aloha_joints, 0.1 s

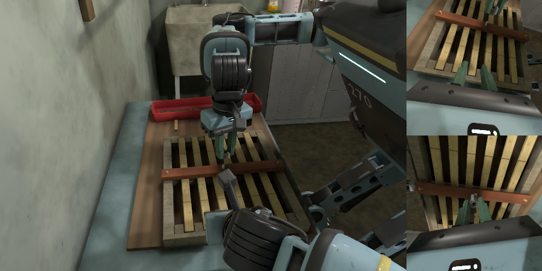R joints 121 14 -90 98 -92 91 -25, 469 -1 107, 0 -1 -100, 94 33 0, 20. L joints 102 60 -83 105 -60 50 -64, 493 167 75, 0 -77 -64, -100 1 -1, 31. Torso joints 314. Base. Camera 583 540 539, -9 -82 -57, -99 12 -1
[1.773, 1.040, -1.448, 1.836, -1.039, 0.880, -1.119, 0.28, 2.110, 0.239, -1.563, 1.713, -1.608, 1.585, -0.439, 0.18, 0.314, 0.000, 0.000, 0.000]

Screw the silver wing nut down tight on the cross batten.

[1.752, 1.033, -1.453, 1.824, -1.046, 0.865, -1.126, 0.28, 2.092, 0.236, -1.576, 1.704, -1.628, 1.569, -0.443, 0.00, 0.314, 0.000, 0.000, 0.000]
